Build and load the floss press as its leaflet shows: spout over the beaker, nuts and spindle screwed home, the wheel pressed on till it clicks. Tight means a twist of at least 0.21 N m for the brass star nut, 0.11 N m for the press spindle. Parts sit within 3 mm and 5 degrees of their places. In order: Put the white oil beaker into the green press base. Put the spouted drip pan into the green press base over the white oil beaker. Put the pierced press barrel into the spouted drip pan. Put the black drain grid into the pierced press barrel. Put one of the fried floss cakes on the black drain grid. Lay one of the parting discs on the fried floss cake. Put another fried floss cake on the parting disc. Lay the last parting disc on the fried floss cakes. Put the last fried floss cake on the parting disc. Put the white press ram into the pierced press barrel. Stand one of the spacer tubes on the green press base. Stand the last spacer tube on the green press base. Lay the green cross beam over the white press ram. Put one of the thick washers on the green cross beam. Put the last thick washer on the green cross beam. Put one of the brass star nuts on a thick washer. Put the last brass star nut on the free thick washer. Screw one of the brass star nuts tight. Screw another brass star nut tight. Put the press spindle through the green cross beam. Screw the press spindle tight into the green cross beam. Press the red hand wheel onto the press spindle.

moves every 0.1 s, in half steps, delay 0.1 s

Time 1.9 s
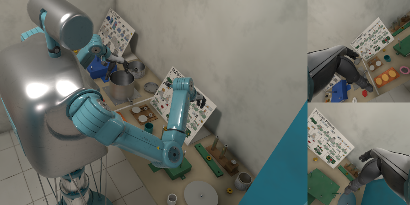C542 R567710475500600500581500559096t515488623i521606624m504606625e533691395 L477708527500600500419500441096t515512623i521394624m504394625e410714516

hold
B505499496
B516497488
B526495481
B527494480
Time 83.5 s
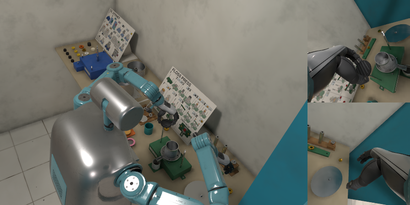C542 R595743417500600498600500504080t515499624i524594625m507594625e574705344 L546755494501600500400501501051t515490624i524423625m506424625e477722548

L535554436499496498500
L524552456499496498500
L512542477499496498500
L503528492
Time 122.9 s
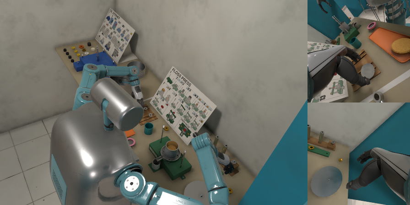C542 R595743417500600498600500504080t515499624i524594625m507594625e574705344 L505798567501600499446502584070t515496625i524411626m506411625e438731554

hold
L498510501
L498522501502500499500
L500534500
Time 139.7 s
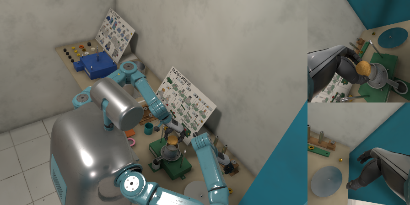C542 R595743417500600498600500504080t515499624i524594625m507594625e574705344 L556768476500600499400500498051t515490625i524424626m506424625e491713538

hold
hold
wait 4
L504506500
L507512501
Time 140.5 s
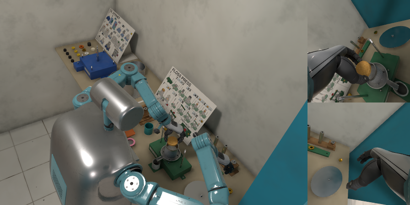C542 R595743417500600498600500504080t515499624i524594625m507594625e574705344 L556769476501600500400501495051t515490625i524424626m506424625e492714538

L504518500499500503500
L502522499e504506498
L500524500500500500500
L500524500
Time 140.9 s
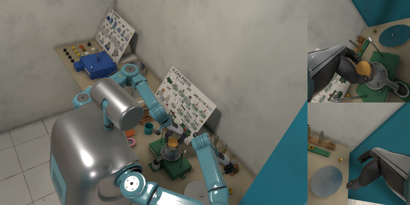C542 R595743417500600498600500504080t515499624i524594625m507594625e574705344 L556773476499600499400499495051t515490625i524424626m506424625e493716537

L500518500
L500512500
hold
hold
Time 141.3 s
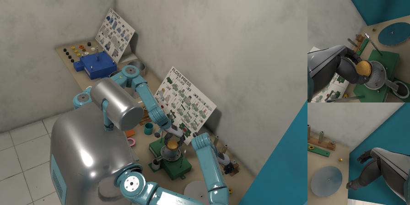C542 R595743417500600498600500504080t515499624i524594625m507594625e574705344 L556776476500600500400500495051t515490625i524424626m506424625e493718537

hold
Lt501494500i500503500m500502500
Lt500499500i500501500m500501500
Lt500501500i500499500m500499500
Lt500502500i500498500m500498500
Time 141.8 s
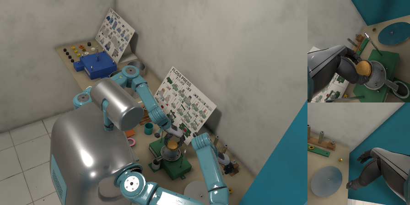C542 R595743417500600498600500504080t515499624i524594625m507594625e574705344 L556777476500600500400500495052t515490625i524423626m506423626e493718537

Lt500502500i500497500m500498500
Lt500503500i500497500m500497500
Lt500507500i500489500m500490500
Lt500509500i500486500m500486500
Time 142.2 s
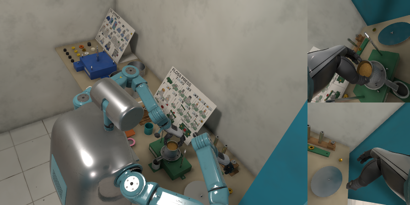C542 R595743417500600498600500504080t515499624i524594625m507594625e574705344 L556777476500600500400500495056t515493625i524421626m506421626e493718537

Lt500506500
Lt500501499
L500504500t500499500
L500508500
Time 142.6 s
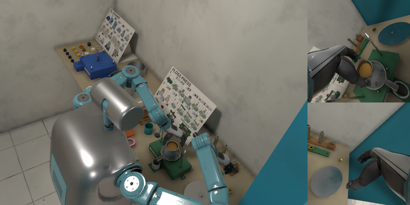C542 R595743417500600498600500504080t515499624i524594625m507594625e574705344 L556777476500600500400500495078t515500624i524407626m506407626e493718537

L498516501i500500499
L496526500
L496528500
L497520499501500502500
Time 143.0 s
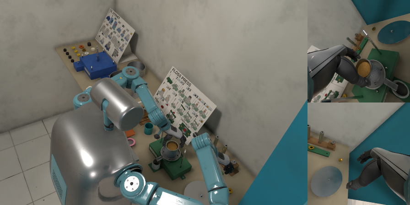C542 R595743417500600498600500504080t515499624i524594625m507594625e574705344 L556780476500600500400500495078t515500625i524407625m506407626e493720537

hold
L500504500
L500502500
hold
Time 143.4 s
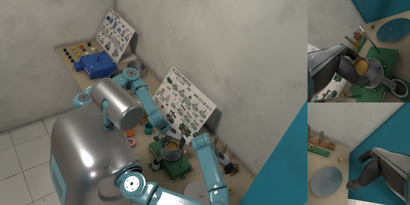C542 R595743417500600498600500504080t515499624i524594625m507594625e574705344 L556783476499600500400499495078t515500625i524407625m506407626e493722537

hold
Lt500496500i500506501m500505500
hold
Li500505500m500505500
Lt500496500i500503500m500505500
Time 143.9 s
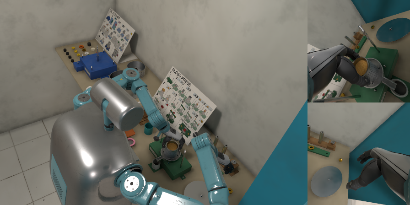C542 R595743417500600498600500504080t515499624i524594625m507594625e574705344 L556783476499600500400499495071t515497625i524411626m506411626e493722537

Lt500496500i500503500m500505500
Li500504500m500505500
Lt500501500i500499500m500501500
Lt501494500i499502500m500503499
Lt501486500i499505500m500506499
Lt501482499i499508499m500508498
